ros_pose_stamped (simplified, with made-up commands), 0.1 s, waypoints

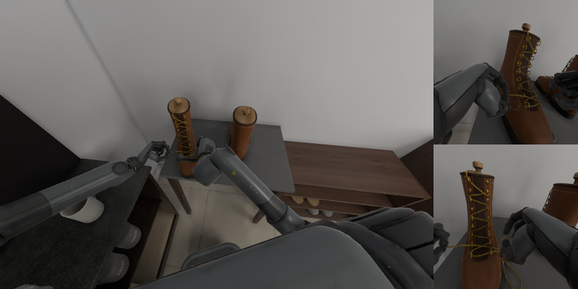R 534 -45 124, 52 30 -80, 75 -60 27, 3, tips 17 33 107, 25 61 109, 6 44 75, -13 40 66. L 569 80 104, 5 -85 -52, -98 7 -21, 0, tips 17 -38 108, 24 -50 109, 6 -44 69, -13 -41 61. Base. Camera 125 -21 629, 62 -17 -76, -27 -96 0
right_pose: {position: {x: 0.5337, y: -0.0453, z: 0.1245}, orientation: {x: -0.836, y: -0.446, z: -0.319, w: 0.010}}
right_gripper: {position: 0.0031}
right_thumb: {thumb_x: 0.0170, thumb_y: 0.0326, thumb_z: 0.1073}
right_index: {index_x: 0.0252, index_y: 0.0605, index_z: 0.1087}
right_middle: {middle_x: 0.0056, middle_y: 0.0440, middle_z: 0.0752}
right_ring: {ring_x: -0.0131, ring_y: 0.0398, ring_z: 0.0664}
left_pose: {position: {x: 0.5689, y: 0.0805, z: 0.1037}, orientation: {x: 0.557, y: -0.671, z: 0.394, w: 0.290}}
left_gripper: {position: 0.0000}
left_thumb: {thumb_x: 0.0166, thumb_y: -0.0376, thumb_z: 0.1078}
left_index: {index_x: 0.0242, index_y: -0.0500, index_z: 0.1089}
left_middle: {middle_x: 0.0056, middle_y: -0.0435, middle_z: 0.0689}
left_ring: {ring_x: -0.0133, ring_y: -0.0413, ring_z: 0.0606}
base: {forward: 0.0000, left: 0.0000, turn_left: 0.000}

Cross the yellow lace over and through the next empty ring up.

right_pose: {position: {x: 0.5335, y: -0.0451, z: 0.1246}, orientation: {x: -0.836, y: -0.445, z: -0.322, w: 0.013}}
right_thumb: {thumb_x: 0.0171, thumb_y: 0.0329, thumb_z: 0.1074}
right_index: {index_x: 0.0250, index_y: 0.0606, index_z: 0.1087}
right_middle: {middle_x: 0.0056, middle_y: 0.0437, middle_z: 0.0749}
right_ring: {ring_x: -0.0134, ring_y: 0.0398, ring_z: 0.0656}
left_pose: {position: {x: 0.5700, y: 0.0917, z: 0.1085}, orientation: {x: 0.559, y: -0.668, z: 0.395, w: 0.293}}
left_gripper: {position: 0.0014}
left_thumb: {thumb_x: 0.0185, thumb_y: -0.0422, thumb_z: 0.1052}
left_index: {index_x: 0.0242, index_y: -0.0465, index_z: 0.1066}
left_middle: {middle_x: 0.0056, middle_y: -0.0435, middle_z: 0.0686}
left_ring: {ring_x: -0.0135, ring_y: -0.0411, ring_z: 0.0601}
base: {forward: 0.0000, left: 0.0000, turn_left: 0.001}
